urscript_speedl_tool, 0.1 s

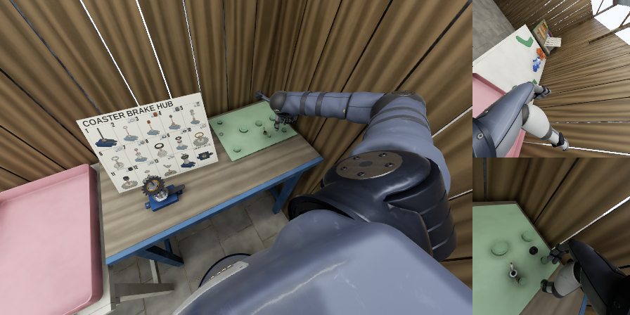R 207 582 599, 0 100 0, 64 0 76, 42, tips 15 18 124, 23 75 125, 7 75 125, -10 40 66, -21 39 59. L -610 179 7, -60 -7 80, 75 -40 53, 96, tips 15 12 123, 21 -106 124, 4 -106 125, -13 -107 122, -28 -104 102. Base. Head -36 55. Camera 1517, 0 82 58, 100 0 0

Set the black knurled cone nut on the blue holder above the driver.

speedl(in_tool([0.053, 0.148, 0.014, 0.00, 0.02, 0.26]), a=5) # right
rq_move(144) # right
set_thumb([0.000, 0.000, 0.000]) # right
set_index([0.000, 0.000, 0.000]) # right
set_middle([0.000, 0.000, 0.000]) # right
set_ring([0.000, 0.000, 0.000]) # right
set_little([0.000, 0.000, 0.000]) # right
speedl(in_tool([0.000, 0.000, 0.000, 0.00, 0.00, 0.00]), a=5) # left
rq_move(0) # left
set_thumb([0.000, 0.000, 0.000]) # left
set_index([0.000, 0.000, 0.000]) # left
set_middle([0.000, 0.000, 0.000]) # left
set_ring([0.000, 0.000, 0.000]) # left
set_little([0.000, 0.000, 0.000]) # left
set_base([0.000, 0.000, 0.00])
set_head([0.00, 0.00])
